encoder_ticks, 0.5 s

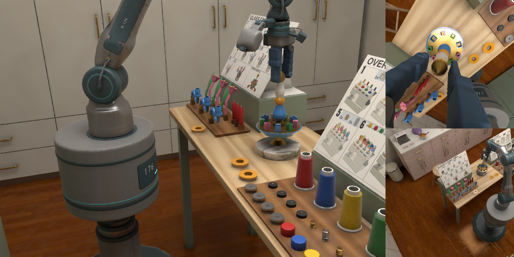R joints -13 23 90 0 68 -139, 569 125 1018, -1 1 -100, -48 -88 0, 41. Torso joints 90. Base. Camera 738 -1107 1330, -32 88 -36, 94 33 -5
1902,2304,3074,2053,2818,470,41,90,0,0,2048

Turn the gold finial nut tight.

1901,2320,3051,2051,2830,185,1,90,0,0,2048
